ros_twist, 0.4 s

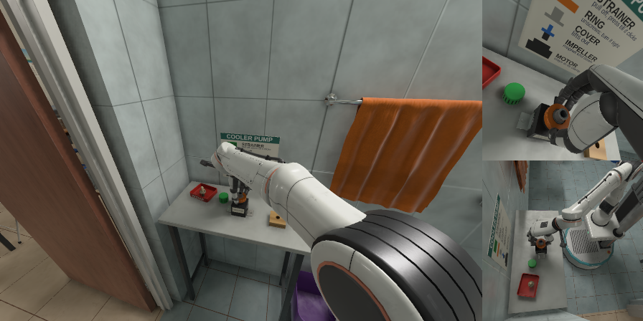R 602 282 101, 1 2 -100, 96 -29 0, 48, tips 21 30 176, 34 100 178, 9 99 177, -14 61 79, -31 59 72. Camera 30 174 586, 87 16 -46, 18 -98 0

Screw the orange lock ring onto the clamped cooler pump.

twist: {linear: {x: 0.006, y: 0.002, z: -0.001}, angular: {x: 0.00, y: -0.01, z: -0.11}}
gripper: {position: 0.034}
thumb: {thumb_x: -0.002, thumb_y: -0.006, thumb_z: 0.003}
index: {index_x: 0.000, index_y: 0.000, index_z: 0.000}
middle: {middle_x: 0.000, middle_y: 0.004, middle_z: 0.001}
ring: {ring_x: 0.000, ring_y: 0.000, ring_z: 0.000}
little: {little_x: 0.000, little_y: 0.000, little_z: 0.000}
